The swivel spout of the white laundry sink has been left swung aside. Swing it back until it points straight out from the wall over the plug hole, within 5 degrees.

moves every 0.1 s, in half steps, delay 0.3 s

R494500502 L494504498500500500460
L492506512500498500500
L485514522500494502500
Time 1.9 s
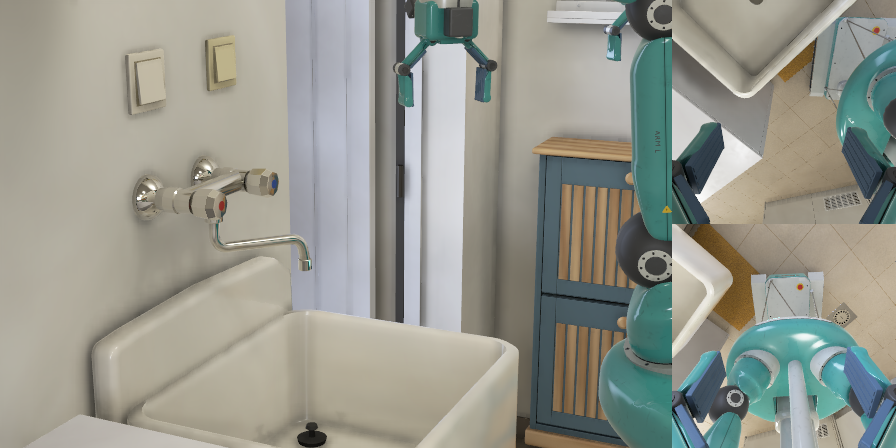C515 R620555699500600500595500532096e670534670 L532558611499600501595500532096e593527596

L471526543502484504500
L458538567504476508500
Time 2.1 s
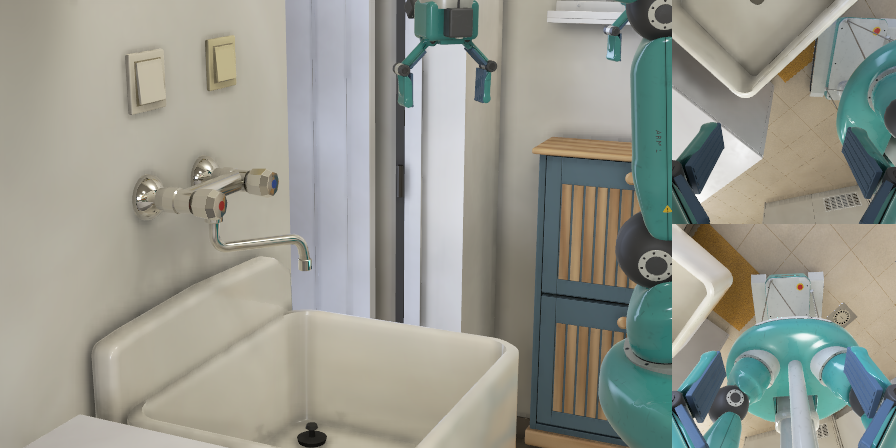C515 R620555699500600500595500532096e670533669 L532558611499600501595501532095e593527597

L450546583504468510500
L448550589506464512500
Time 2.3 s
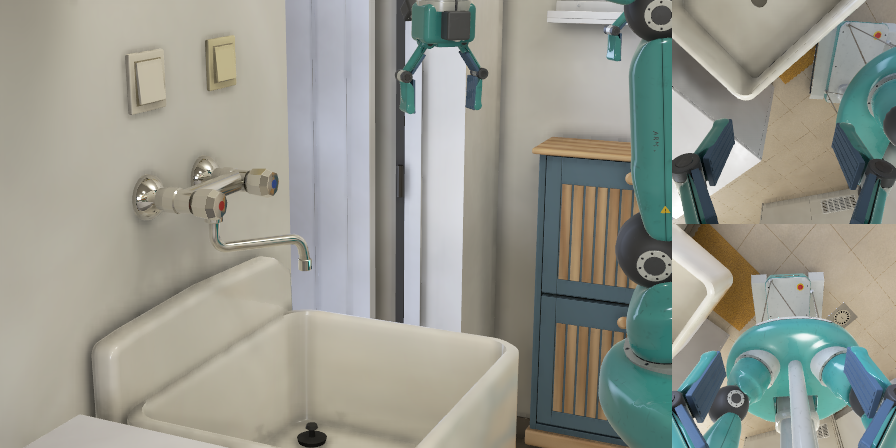C515 R620555699500600500595500532096e670533669 L531560614498600501593502535075e593527596

L448552589506464512500
L450550587506464512500
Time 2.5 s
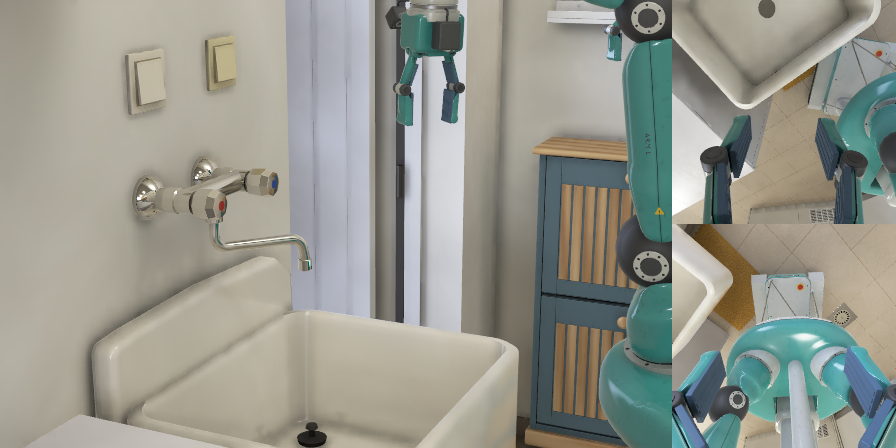C515 R620554698500600500595500532096e670533670 L526564622495600501589504545056e589528595

L450548581506464512500
L450548575508462514500
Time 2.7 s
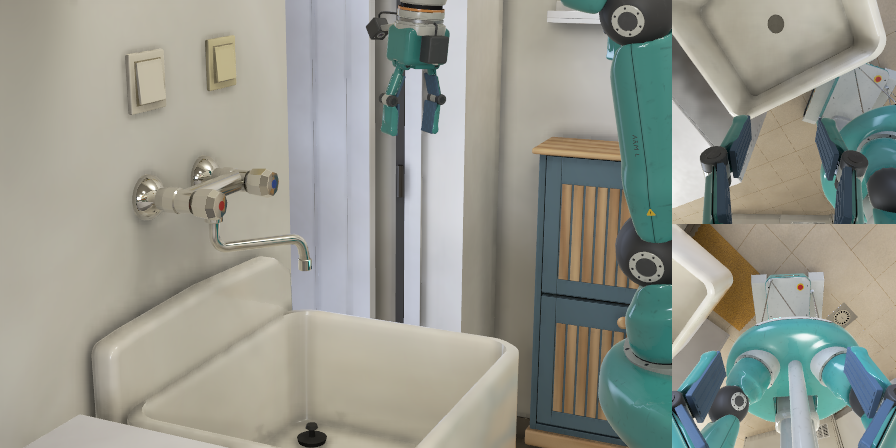C515 R620555699500600500595500532096e670533670 L521569631490599502582507557056e585528596

L452548569508462514500
L456546565506464512500
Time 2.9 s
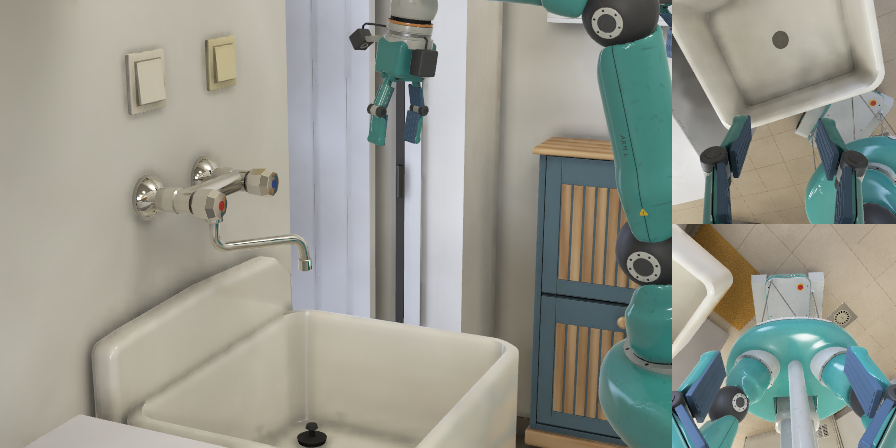C515 R620555699500600500595500532096e670533670 L516574640486599502573509567056e580529598

L456544561506464512500
L458544559506462514500
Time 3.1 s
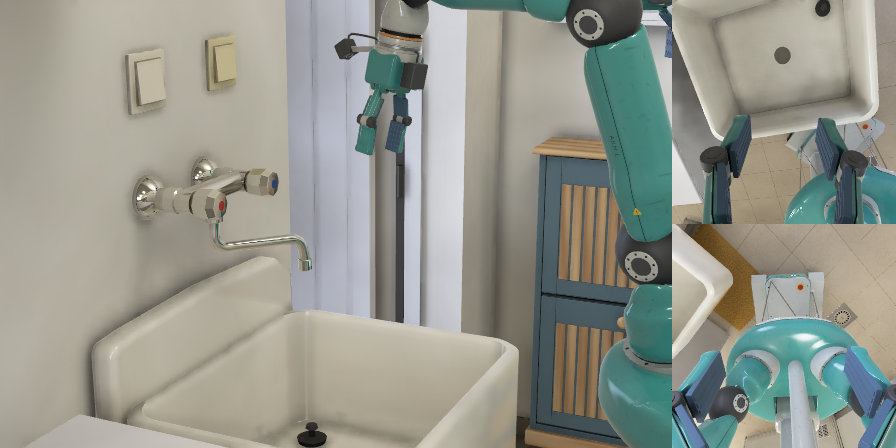C515 R620555699500600500595500532096e670533670 L512579648480598502563511577056e576530601

L461542553506462514500
L463540547506464512500
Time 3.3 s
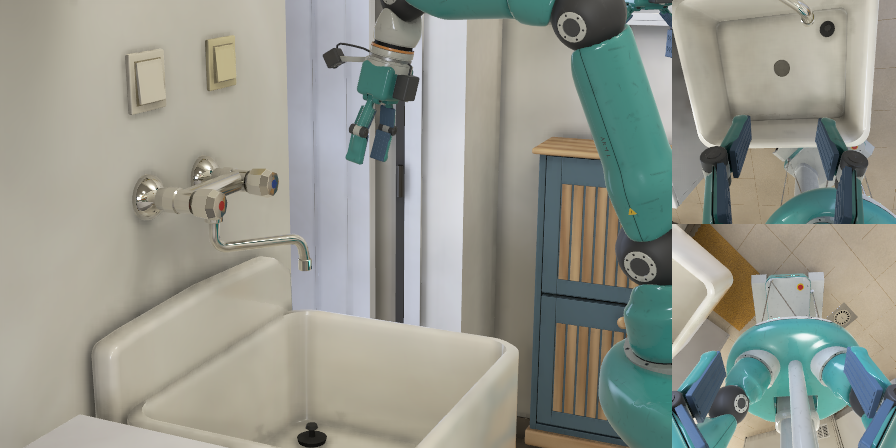C515 R620554698500600500595500532096e670533669 L508583654476597501552512585056e572531605

L463538541506464512500
L465538539506464512500
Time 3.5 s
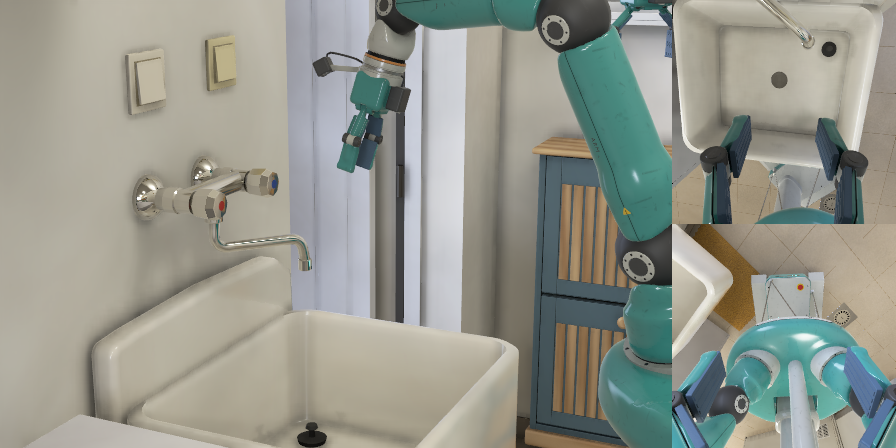C515 R620555699500600500595500532096e670533669 L504588660471596499538513591056e568532609

L469538535506462512500
L471536529506462512500
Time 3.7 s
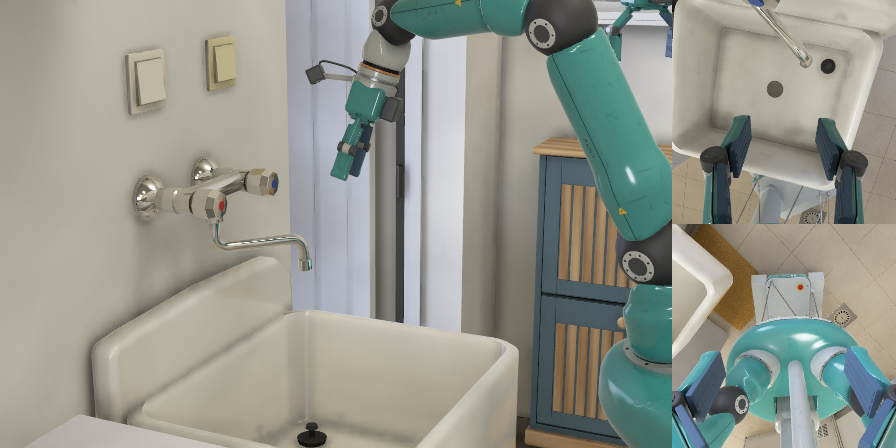C515 R620555699500600500595500532096e670533669 L500591664467594496525513596056e565534613

L471534525506464514500
L473532521506464514500
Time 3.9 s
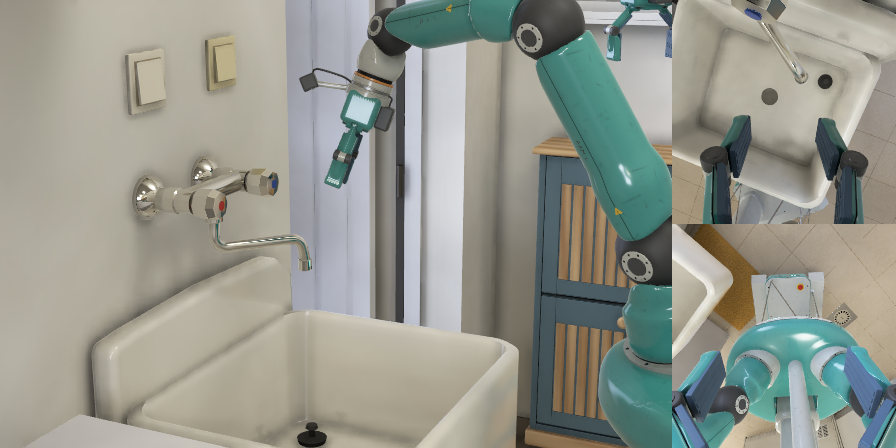C515 R620555699500600500595500532096e670533669 L497595668464593493511511599056e562535617

L476532515506462512500
L478532511506462512500
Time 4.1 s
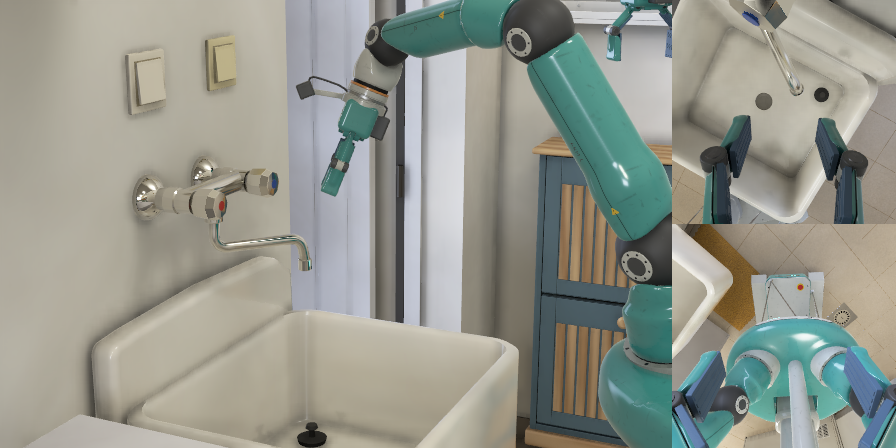C515 R620555699500600500595500532096e670533669 L494598671461591490497510599056e559537621

L480530507504466512500
L482526504504468510500
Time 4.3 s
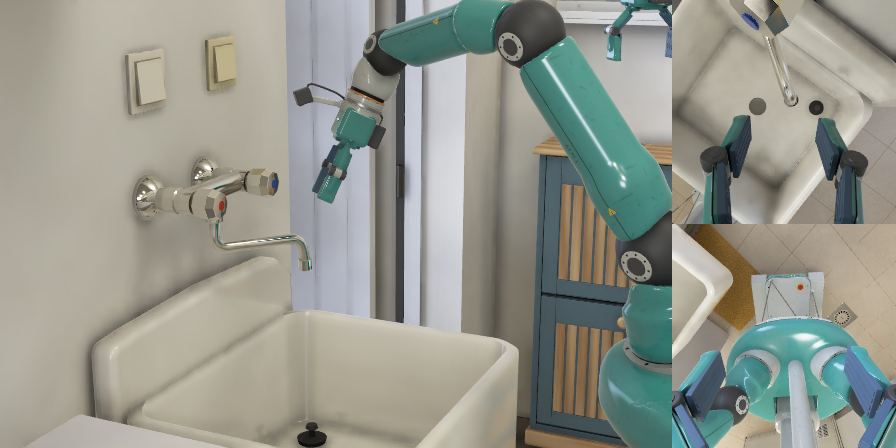C515 R620555699500600500595500532096e670533669 L492601673458589486483507598056e557539625

L486520502504474508500
L490514500502482506500
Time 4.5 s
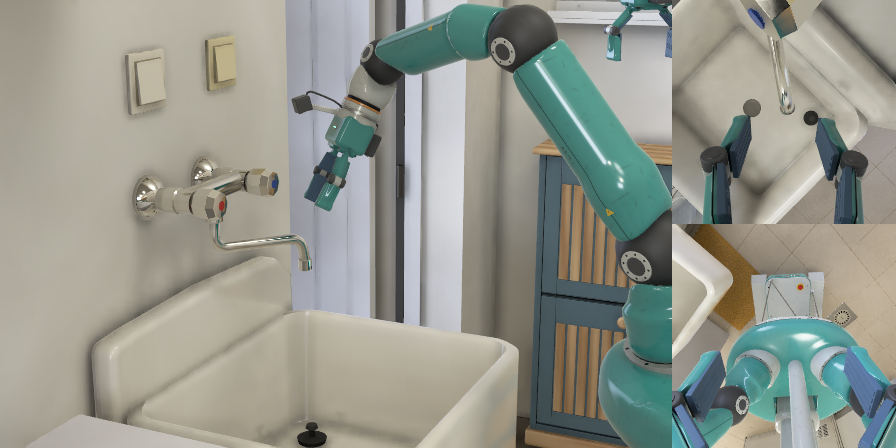C515 R620555699500600500595500532096e670533669 L490605674456588482469504595056e555541628

L492508500502490502500
hold
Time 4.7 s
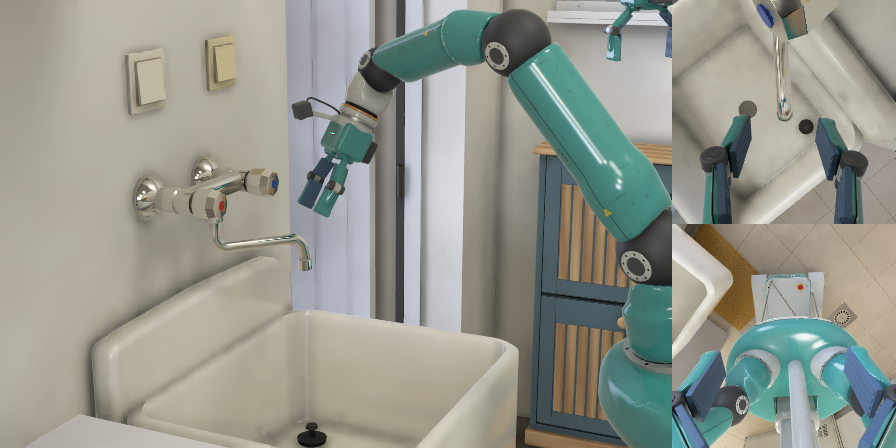C515 R620555699500600500595500532096e670533669 L488607674455587478459501591056e554543630

L496506502500500500500
hold
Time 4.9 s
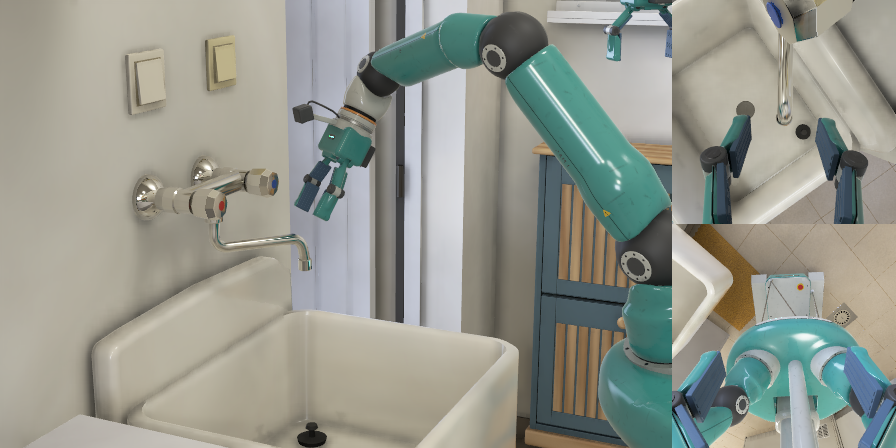C515 R620555699500600500595500532096e670533669 L488608674454586476454500589056e553543632

hold
L492516500
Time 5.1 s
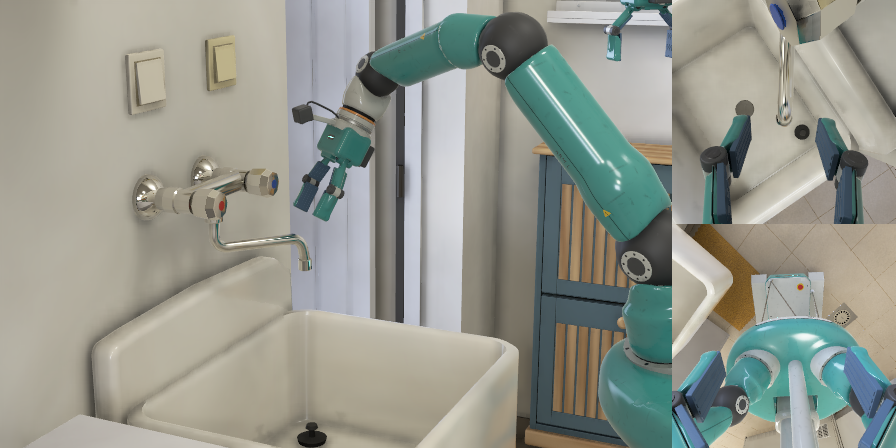C515 R620555699500600500595500532096e670533669 L488608674455586476453500588056e553544632

L482534496
L472554489
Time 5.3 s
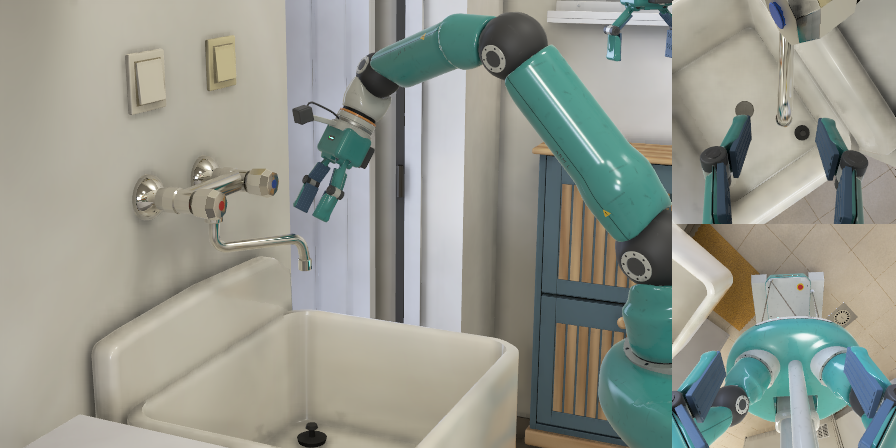C515 R620555699500600500595500532096e670533669 L488608674454586476453500588056e553544632

L464570487
L466564487
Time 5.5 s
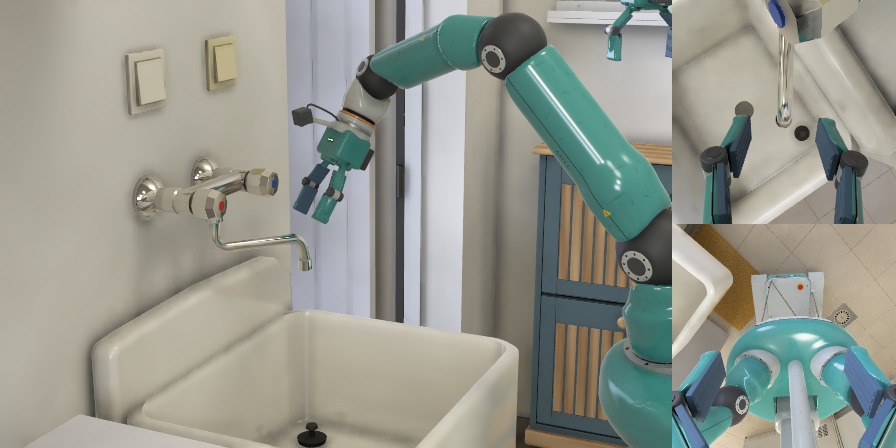C515 R621555699500600500595500532096e670533669 L487610673454586476453499588056e553544632

L474548491498498500500
L484526496
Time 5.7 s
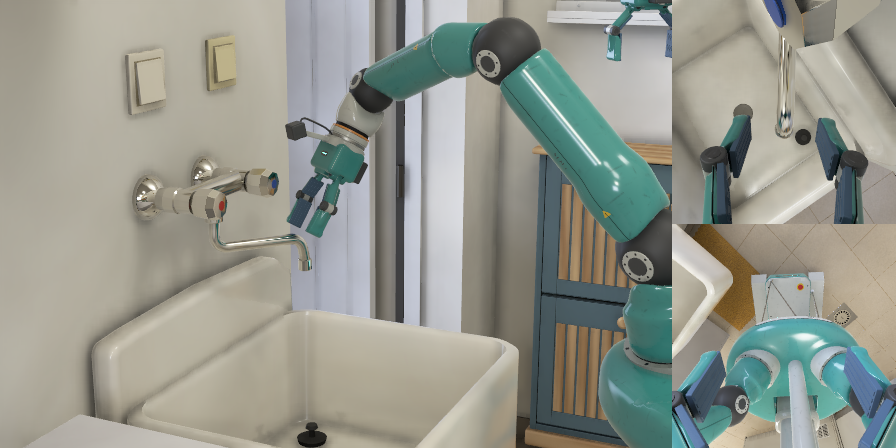C515 R620555699500600500595500532096e670533669 L484616672455586476453500588056e551545632

L492512500
hold
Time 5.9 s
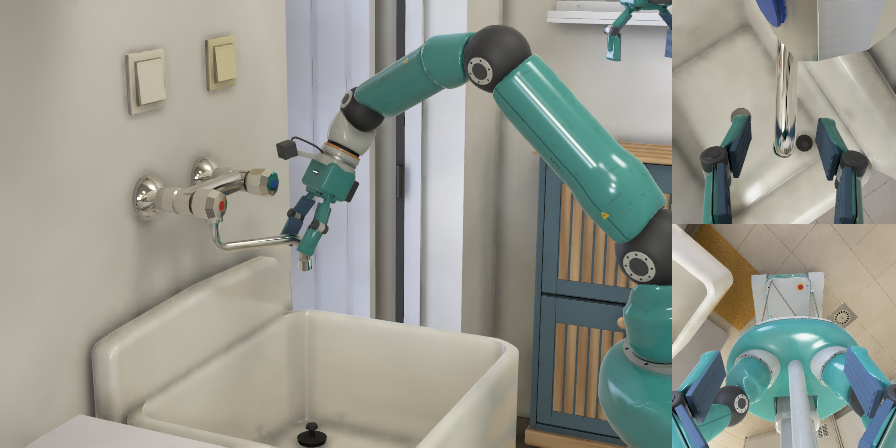C515 R620555699500600500595500532096e670533669 L481622670455586476453500588056e548548633

L496504502500502498460
L496504502500502498460
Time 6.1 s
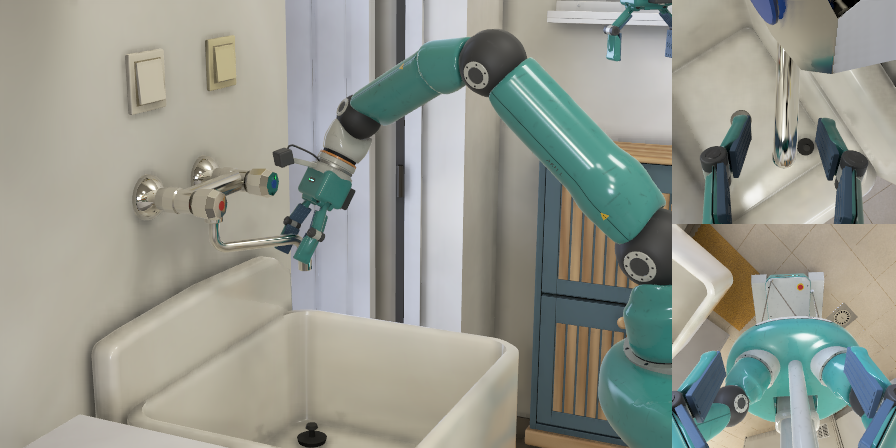C515 R620555699500600500595500532096e670533669 L480624670455586475452501588056e547550634

L496504502500500500460
L496502504500498500460
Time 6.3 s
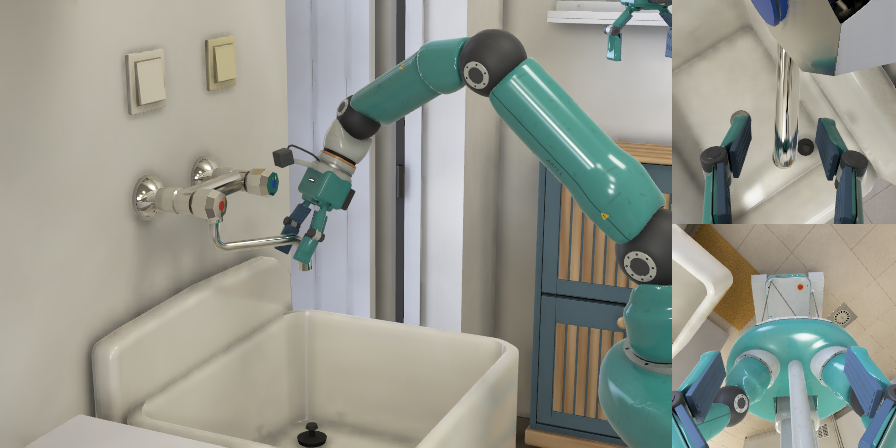C515 R620555699500600500595500532096e670533669 L480624670455586475452500588056e547550634

L496502504500500500460
hold
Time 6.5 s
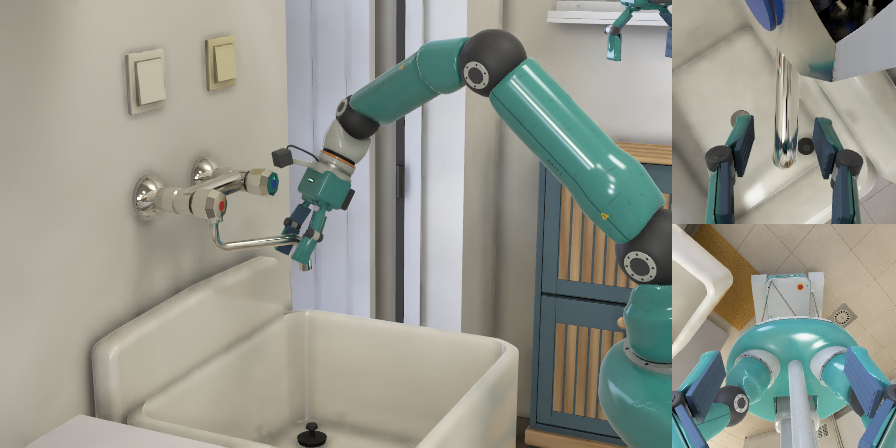C515 R620555699500600500595500532096e670533669 L480624670455586475453501588046e547550634

hold
hold
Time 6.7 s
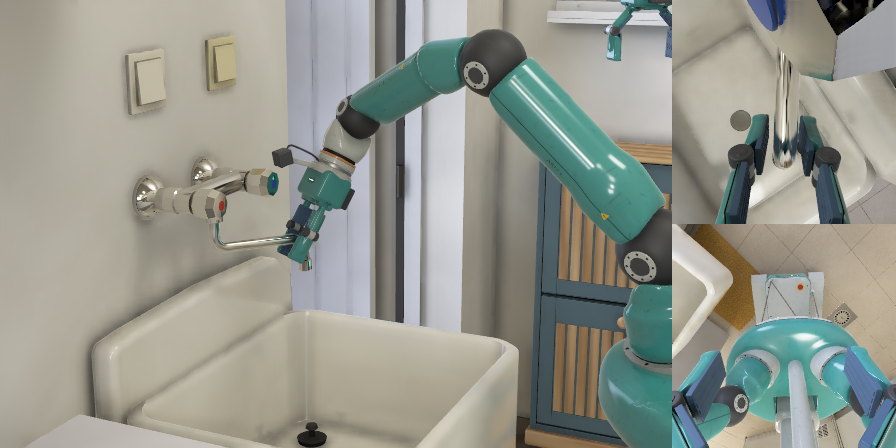C515 R620555699500600500595500532096e670533669 L480624670455586475452500588019e547550634

hold
L498504498500504500500
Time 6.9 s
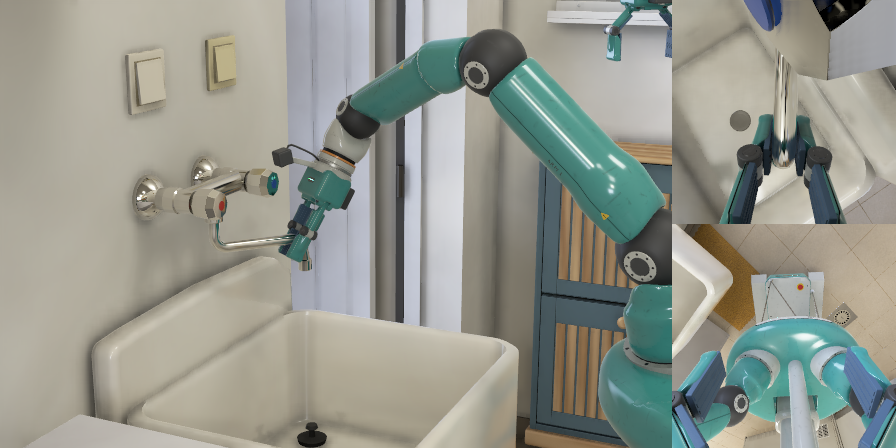C515 R620555699500600500595500532096e670533669 L480624670455586475453500588016e547549634

L502504492500510500500
L504504482500518500500
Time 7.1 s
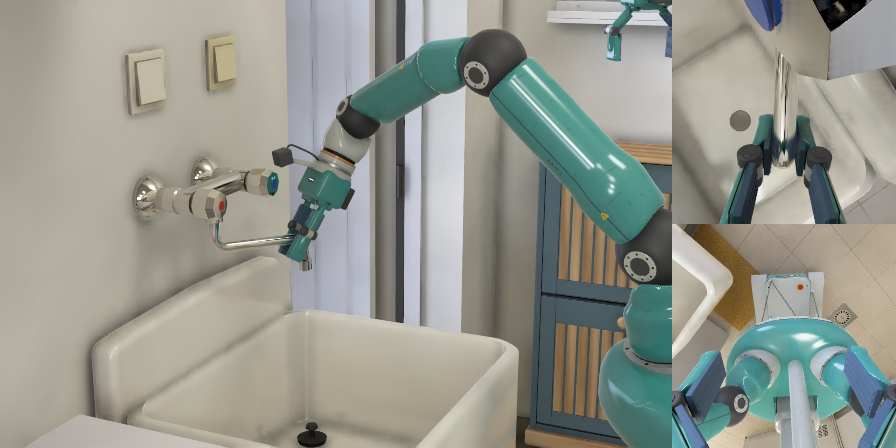C515 R620555699500600500595500532096e670533669 L480624670455586475453500588015e547549634

L509504472500528498500
L509504464500532498500
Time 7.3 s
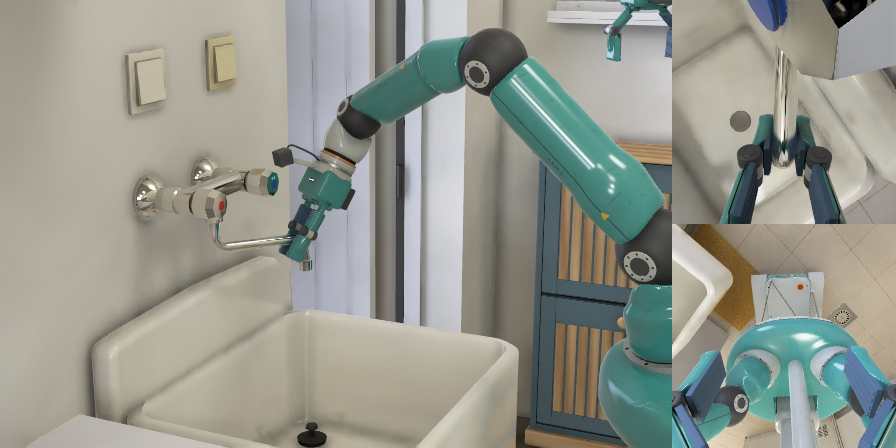C515 R620555699500600500595500532096e670533669 L480624669454586476454500589015e547549634

L507504462500534498500
L505504460498534498500
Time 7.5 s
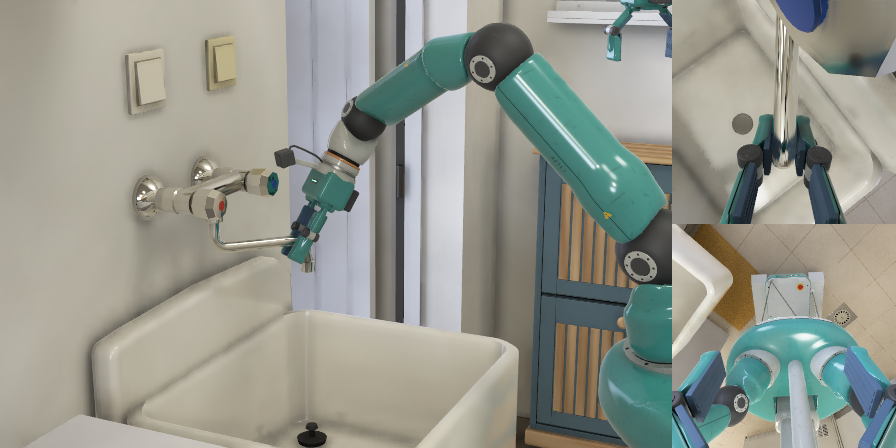C515 R620555699500600500595500532096e670533669 L481624667452585480461500592015e548547631

L503504460498534498500
L501504460498534498500
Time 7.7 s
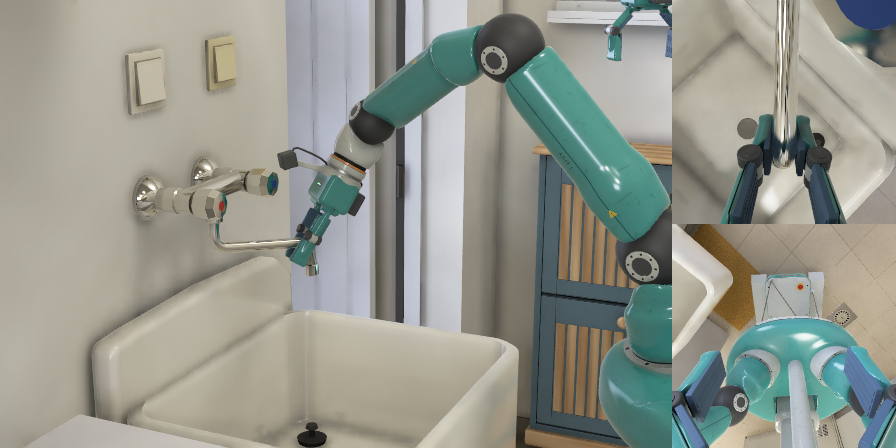C515 R621555699500600500595500532096e670533669 L482624663450586487474500596015e551544626

L497504462498532498500
L495504462498532498500
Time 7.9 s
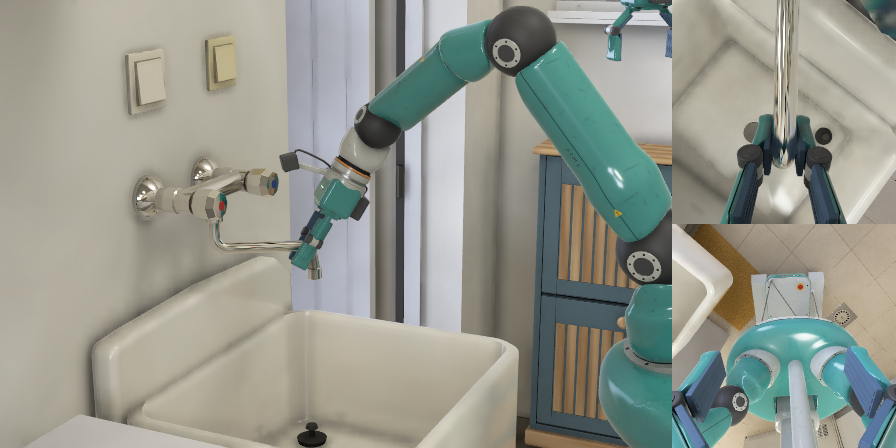C515 R620555699500600500595500532096e670533669 L483624659449586493487500599015e553541621

L491504460498534498500
L489504460498534500500
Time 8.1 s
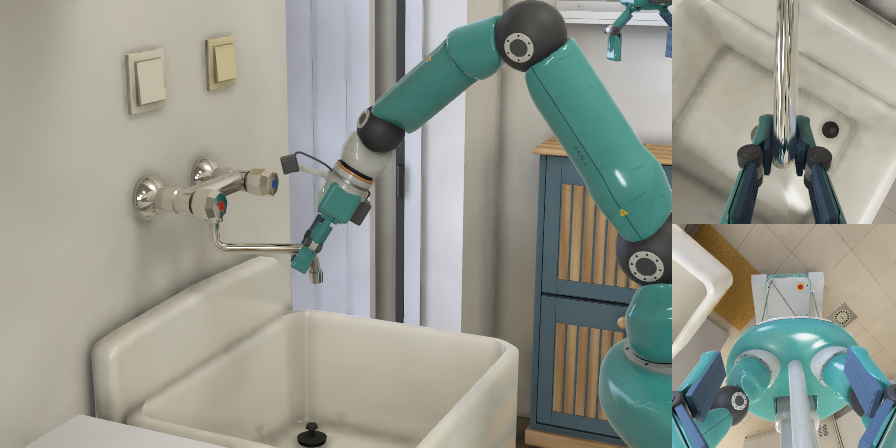C515 R620555699500600500595500532096e670533669 L484624655448586500500499600015e556539616

L487504460498534500500
L483504460496532500500
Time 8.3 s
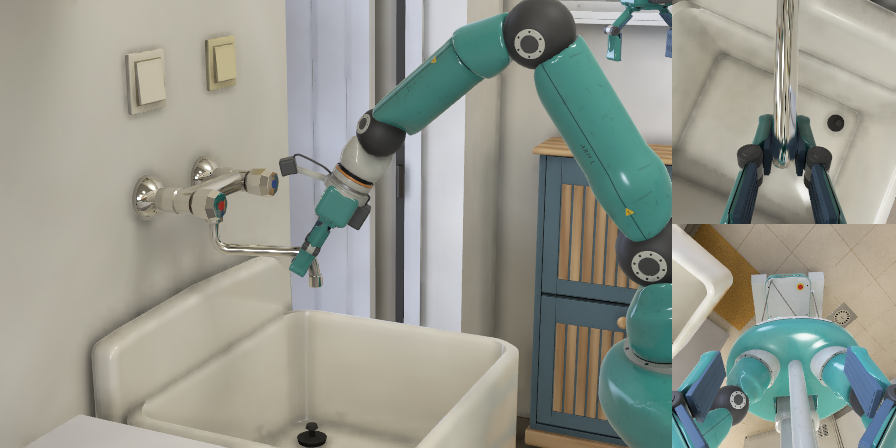C515 R620555699500600500595500532096e670533669 L483624651449586507512499599015e558537613

L483504462496530500500
L483504468496526500500
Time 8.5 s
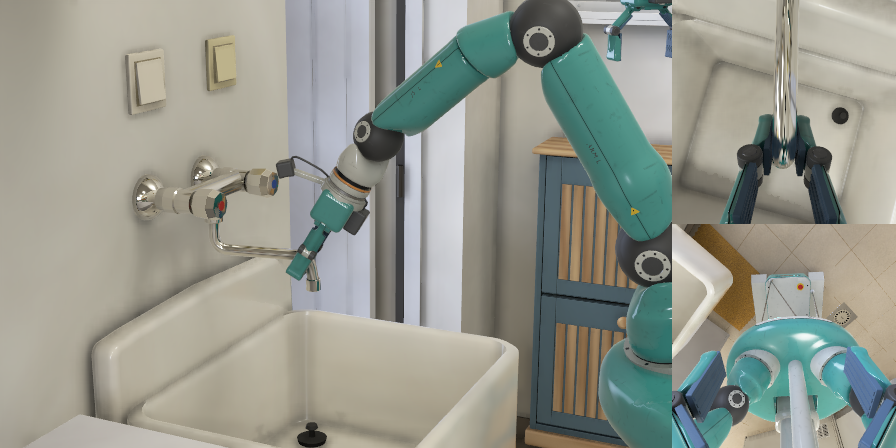C515 R620555699500600500595500532096e670533669 L483624646450586514525499597015e559536610

L485504476496520500500
L488504484496512500500
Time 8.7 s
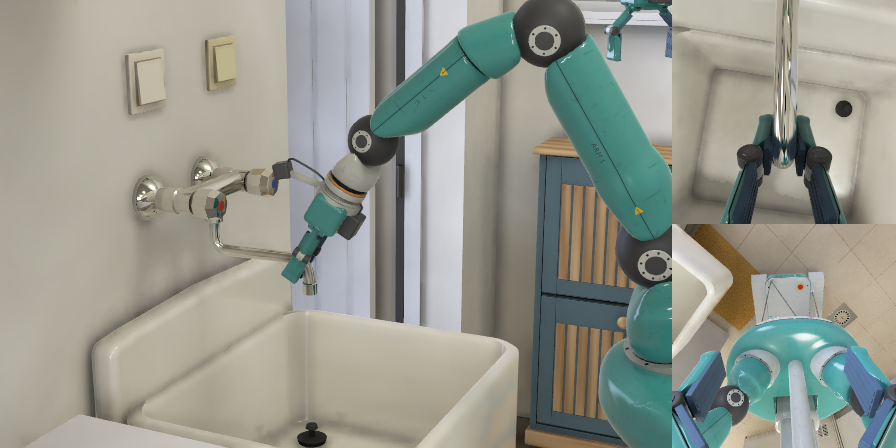C515 R620555699500600500595500532096e670533669 L482624643452586519536499593015e560536608

hold
hold
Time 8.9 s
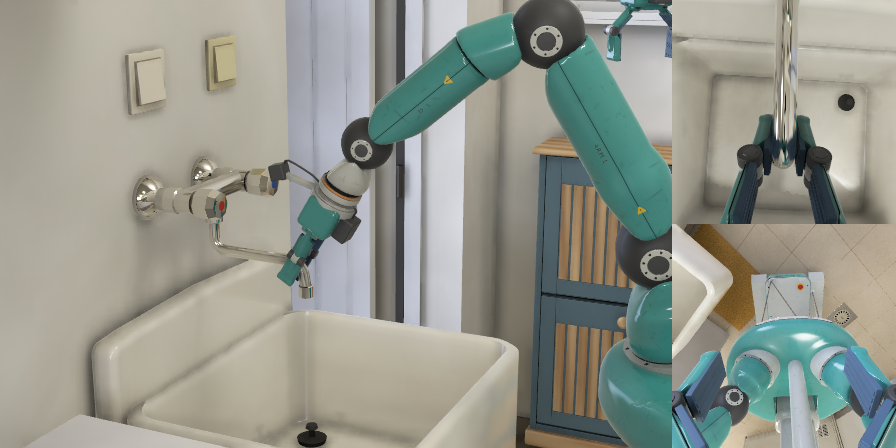C515 R620555699500600500595500532096e670533669 L480624640454586523544499590015e560536607

hold
hold
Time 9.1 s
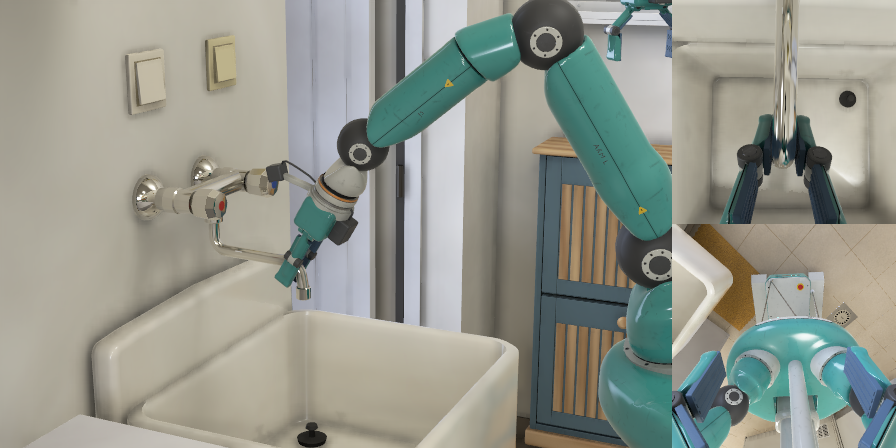C515 R620555699500600500595500532096e670533669 L480624639455586525547500588015e559537607

L494504496498500500528
hold
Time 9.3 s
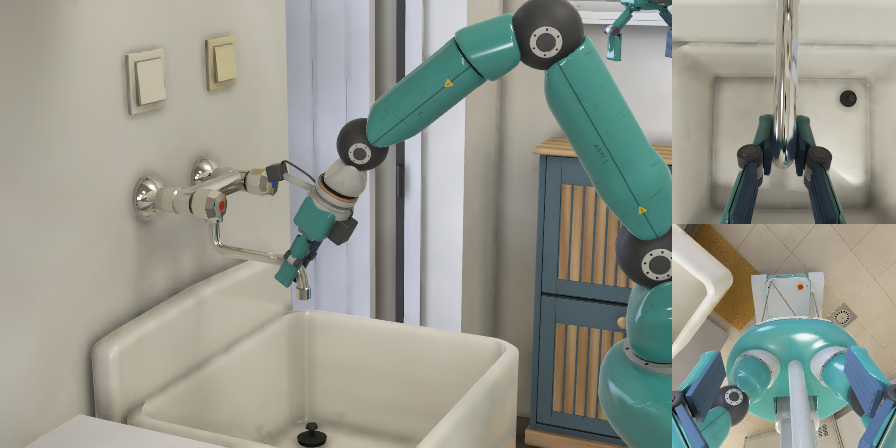C515 R620555699500600500595500532096e670533669 L480624639455586524547500588015e559537606

hold
hold
hold
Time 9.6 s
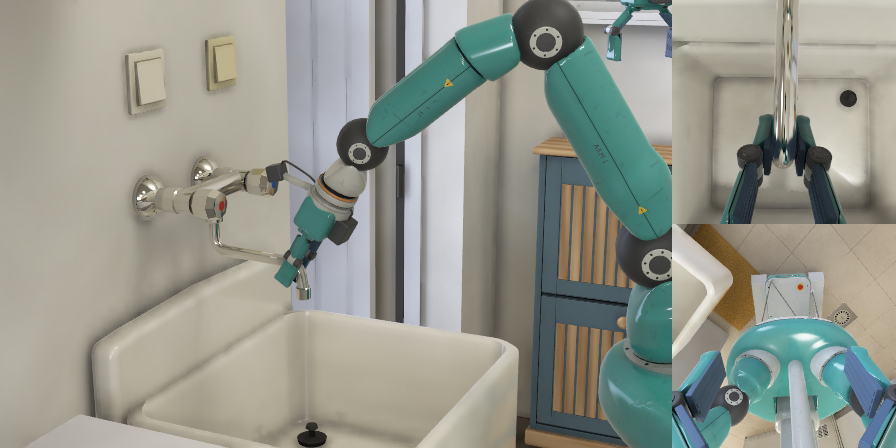C515 R620555699500600500595500532096e670533669 L480624639455586524547500588015e559537607

hold
L500498498500502500540
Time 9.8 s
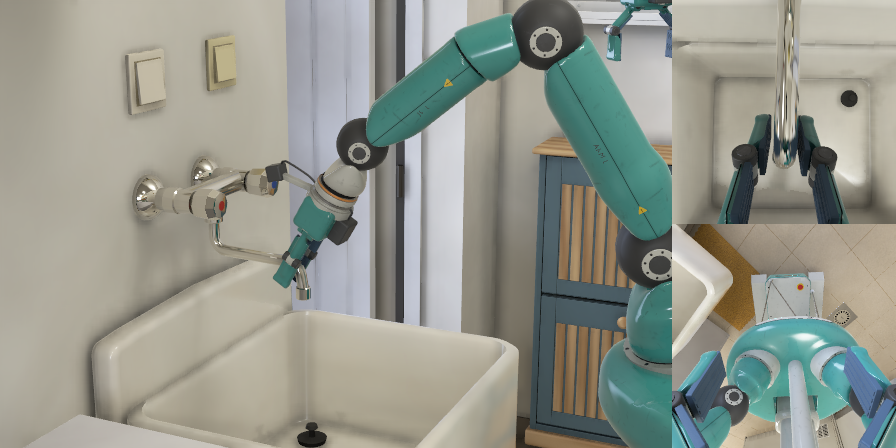C515 R620555699500600500595500532096e670533669 L480624639455586524547500588027e559537606

L506484492500500500540
L518462486500500500540
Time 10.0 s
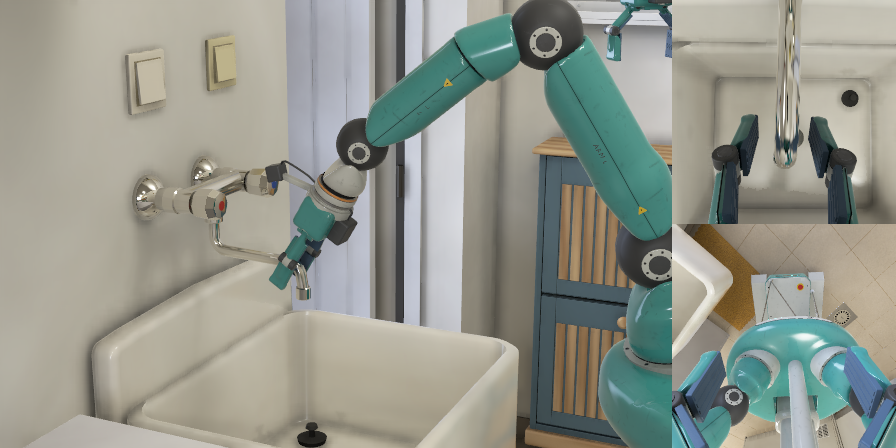C515 R620555699500600500595500532096e670533669 L480624639455586524547500588044e559537607

L531440481500500500536
L537430477
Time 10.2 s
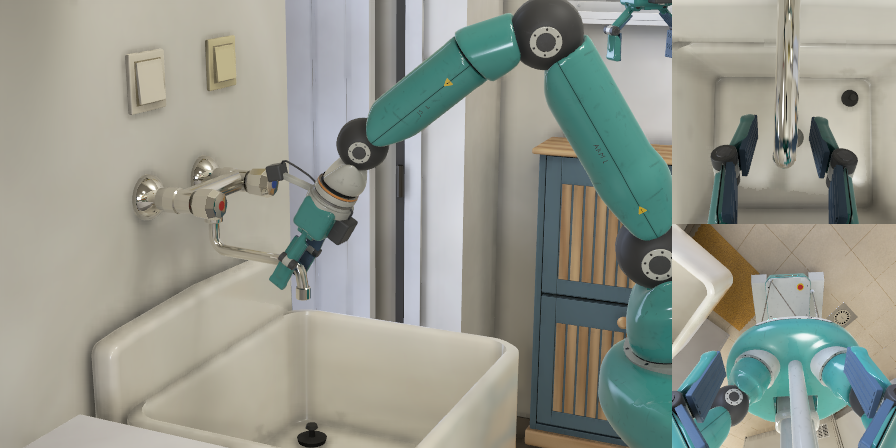C515 R620555699500600500595500532096e670533669 L480623639455586524547501588049e559537606

L533432479500500498500
L524450483
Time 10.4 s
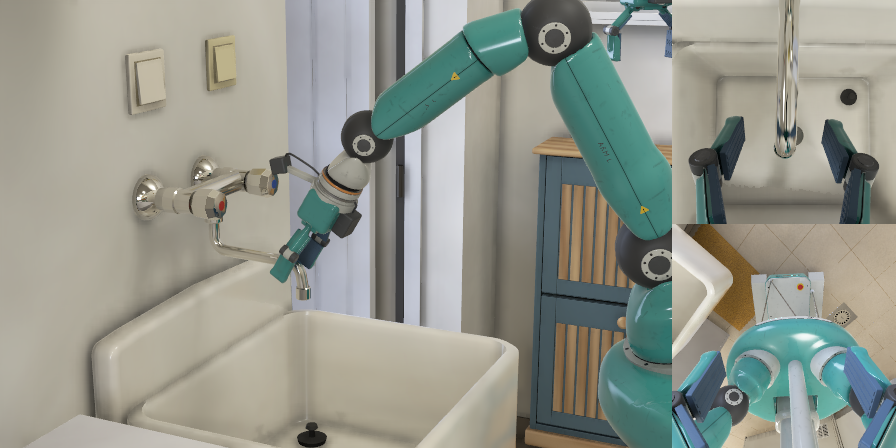C515 R620555699500600500595500532096e670533669 L482619638454586524547501588073e563535605

L514468488
L506486494
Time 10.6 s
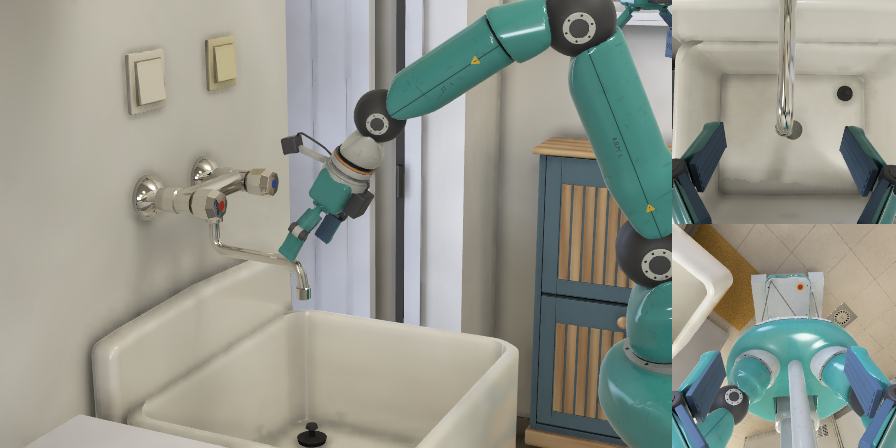C515 R620555699500600500595500532096e670533669 L486611635454585524547501588096e570531603

L498496498
hold
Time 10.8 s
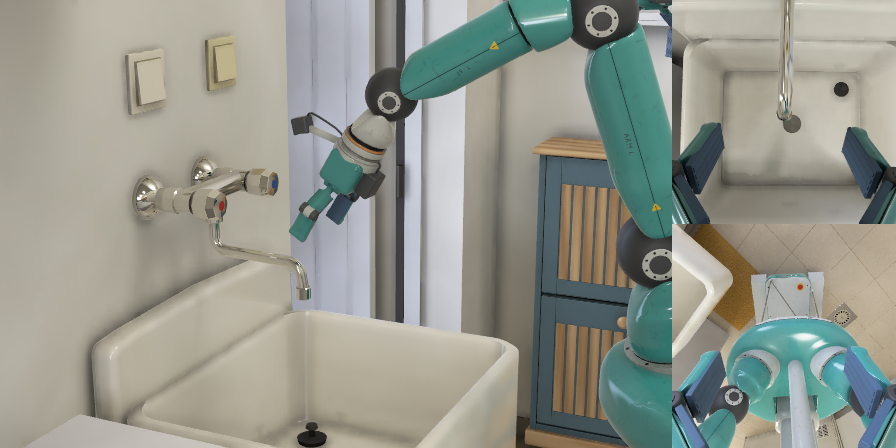C515 R621555699500600500595500532096e670533669 L490605633454586524547500588096e576530602

hold
L496504500
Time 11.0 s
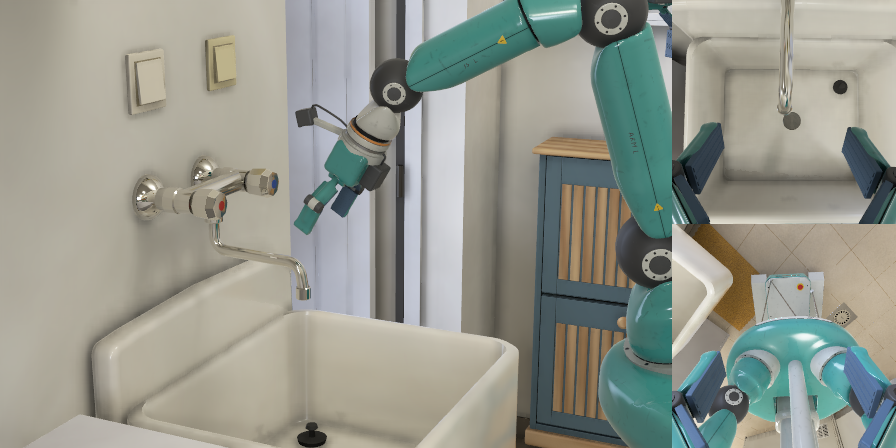C515 R620555699500600500595500532096e670533669 L491602633455586524547500588096e578529602

hold
hold
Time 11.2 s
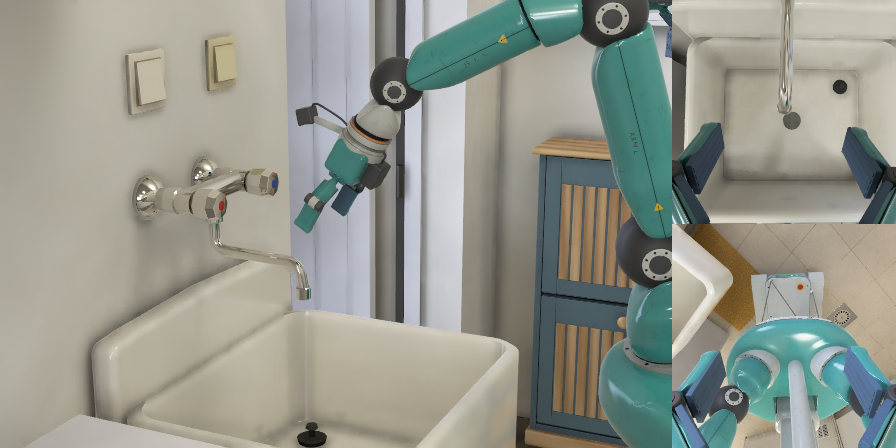C515 R620555699500600500595500532096e670533669 L491602633455586524547500588096e578529602

L494506500
hold
L494506500
hold
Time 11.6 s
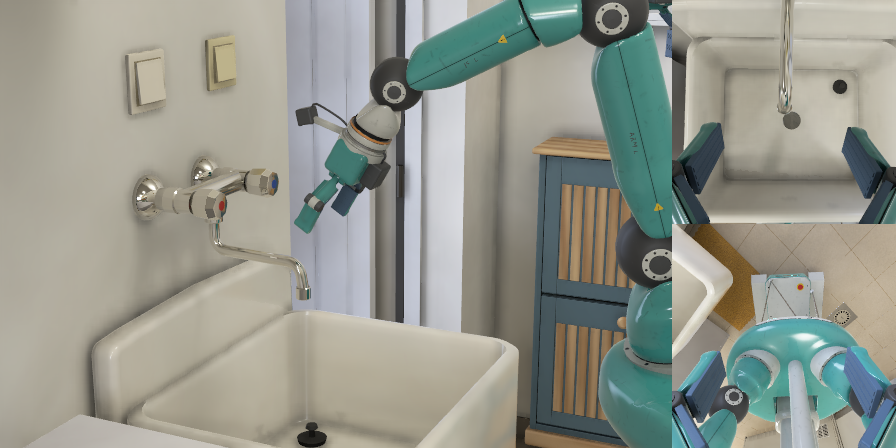C515 R620555699500600500595500532096e670533669 L491602633455586524547500588096e578529602

hold
hold
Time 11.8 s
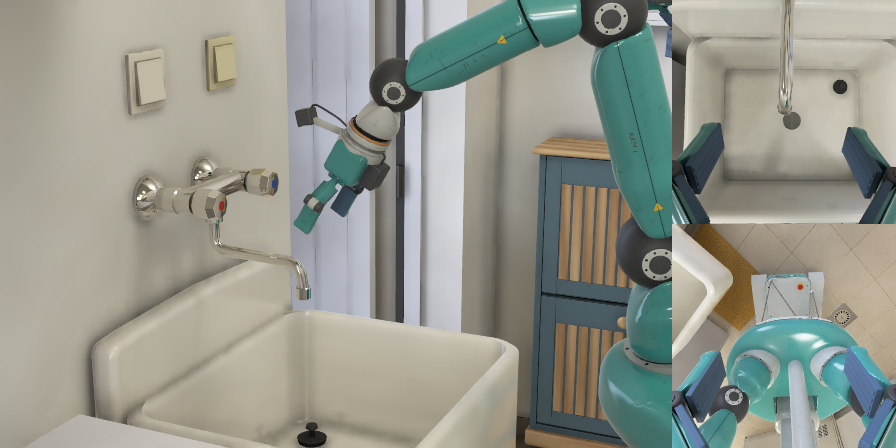C515 R620555699500600500595500532096e670533669 L491603633455586524547500588096e578529602

hold
hold
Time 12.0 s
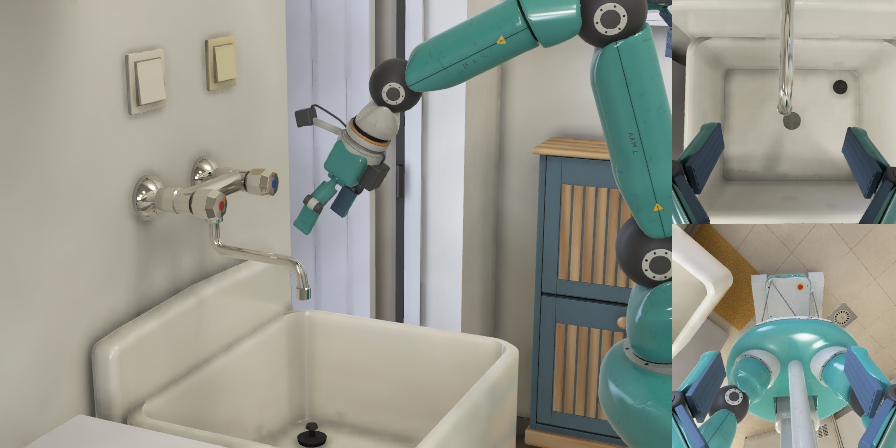C515 R620555699500600500595500532096e670533669 L491603633455586524547500588096e577529602

hold
hold
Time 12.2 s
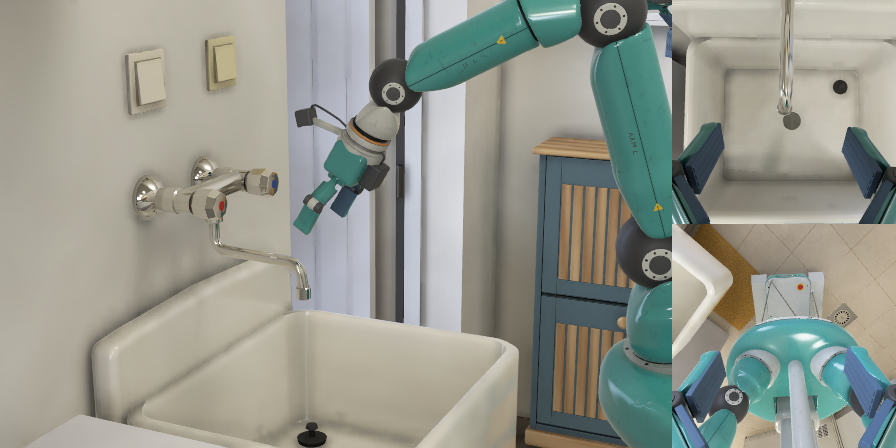C515 R620555699500600500595500532096e670533669 L491603633455586524547500588096e577529602

hold
hold
